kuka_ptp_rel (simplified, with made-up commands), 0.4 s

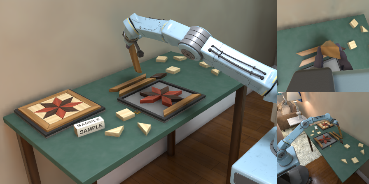R joints -18 63 -44 38 1 52 -9, 873 2 215, 64 -37 -68, -16 -92 35, 29. Torso joints 462. Base. Camera -182 957 659, 65 -62 -44, -70 -71 -4

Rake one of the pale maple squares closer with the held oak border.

PTP_REL {A1 4.40, A2 0.41, A3 -3.35, A4 1.38, A5 3.62, A6 -1.81, A7 0.14}
GRIP(20.5)
